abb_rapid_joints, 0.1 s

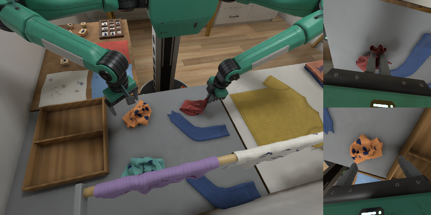R joints 107 68 -115 123 -90 79 -157, 468 -334 192, 0 -1 -100, 50 -86 0, 101. L joints 98 28 -124 118 -98 53 0, 454 81 76, 0 -12 -99, 100 0 0, 8. Torso joints 652. Base. Camera 826 -283 719, -50 15 -85, 24 97 3
T_ROB_R: MoveAbsJ [107.3,67.7,-115.2,122.8,-89.6,79.2,-156.5], vmax, fine, tool0;
T_ROB_R: g_MoveTo 100.7;
T_ROB_L: MoveAbsJ [98.3,28.3,-124.3,117.9,-98.3,52.9,-0.2], vmax, fine, tool0;
T_ROB_L: g_MoveTo 8.4;
Set_torso [651.6];
Set_base [0.0,0.0,0.0];

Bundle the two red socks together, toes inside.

T_ROB_R: MoveAbsJ [107.4,67.7,-115.1,122.8,-89.5,79.2,-156.5], vmax, fine, tool0;
T_ROB_L: MoveAbsJ [100.3,20.3,-124.9,114.9,-94.4,59.3,3.1], vmax, fine, tool0;
T_ROB_L: g_MoveTo 5.1;
